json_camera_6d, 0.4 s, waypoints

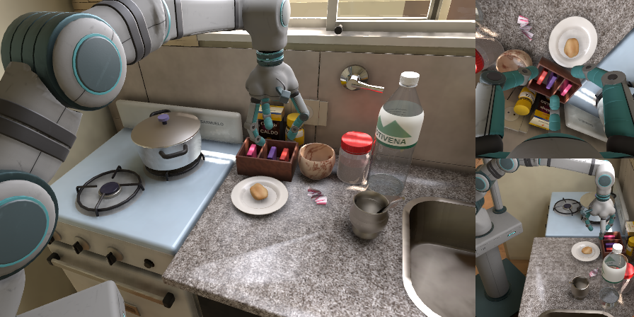R 91 -68 825, 10 81 58, -94 -11 32, 69, tips 0 -44 179, 39 22 179, -39 22 179. Camera 608, -9 -81 -58
{"arm": {"position": [0.091, -0.068, 0.825], "rotation": [-0.322, 0.575, -0.752, -0.941, -0.107, 0.321], "gripper": 0.069, "thumb": [0.000, -0.044, 0.179], "index": [0.039, 0.022, 0.179], "middle": [-0.039, 0.022, 0.179]}}

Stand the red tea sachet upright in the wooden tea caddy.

{"arm": {"position": [0.080, -0.055, 0.793], "rotation": [-0.322, 0.571, -0.755, -0.943, -0.121, 0.311], "gripper": 0.070, "thumb": [0.000, -0.045, 0.179], "index": [0.039, 0.022, 0.179], "middle": [-0.039, 0.022, 0.179]}}
